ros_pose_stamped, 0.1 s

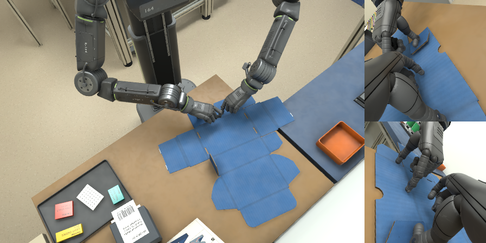R 465 -2 18, 21 27 -94, 59 74 34, 29, tips 13 10 91, 13 68 91, 5 37 63, -8 34 56, -18 32 50. L 460 93 13, 1 0 -100, -2 100 0, 50, tips 12 3 104, 12 -82 105, 5 -37 63, -9 -34 56, -18 -33 50. Base. Camera 893 -281 938, -45 17 -88, 45 89 -6
right_pose: {position: {x: 0.4646, y: -0.0021, z: 0.0176}, orientation: {x: 0.325, y: 0.930, z: 0.163, w: 0.056}}
right_gripper: {position: 0.0292}
right_thumb: {thumb_x: 0.0129, thumb_y: 0.0104, thumb_z: 0.0905}
right_index: {index_x: 0.0132, index_y: 0.0678, index_z: 0.0913}
right_middle: {middle_x: 0.0051, middle_y: 0.0366, middle_z: 0.0627}
right_ring: {ring_x: -0.0084, ring_y: 0.0339, ring_z: 0.0560}
right_little: {little_x: -0.0183, little_y: 0.0324, little_z: 0.0503}
left_pose: {position: {x: 0.4604, y: 0.0928, z: 0.0131}, orientation: {x: -0.008, y: 1.000, z: 0.001, w: 0.004}}
left_gripper: {position: 0.0502}
left_thumb: {thumb_x: 0.0119, thumb_y: 0.0034, thumb_z: 0.1044}
left_index: {index_x: 0.0124, index_y: -0.0822, index_z: 0.1047}
left_middle: {middle_x: 0.0053, middle_y: -0.0366, middle_z: 0.0626}
left_ring: {ring_x: -0.0085, ring_y: -0.0342, ring_z: 0.0556}
left_little: {little_x: -0.0182, little_y: -0.0326, little_z: 0.0504}
base: {forward: 0.0000, left: 0.0000, turn_left: 0.000}

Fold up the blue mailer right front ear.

right_pose: {position: {x: 0.4658, y: -0.0036, z: 0.0241}, orientation: {x: 0.325, y: 0.930, z: 0.165, w: 0.056}}
right_gripper: {position: 0.0348}
right_thumb: {thumb_x: 0.0149, thumb_y: 0.0044, thumb_z: 0.0956}
right_index: {index_x: 0.0122, index_y: 0.0749, index_z: 0.0973}
right_middle: {middle_x: 0.0051, middle_y: 0.0366, middle_z: 0.0628}
right_ring: {ring_x: -0.0084, ring_y: 0.0339, ring_z: 0.0561}
right_little: {little_x: -0.0181, little_y: 0.0323, little_z: 0.0503}
left_pose: {position: {x: 0.4572, y: 0.0935, z: -0.0004}, orientation: {x: -0.007, y: 1.000, z: -0.001, w: -0.002}}
left_gripper: {position: 0.0349}
left_thumb: {thumb_x: 0.0179, thumb_y: -0.0049, thumb_z: 0.1056}
left_index: {index_x: 0.0153, index_y: -0.0800, index_z: 0.1053}
left_middle: {middle_x: 0.0053, middle_y: -0.0366, middle_z: 0.0627}
left_little: {little_x: -0.0180, little_y: -0.0325, little_z: 0.0504}
base: {forward: 0.0000, left: 0.0001, turn_left: 0.000}
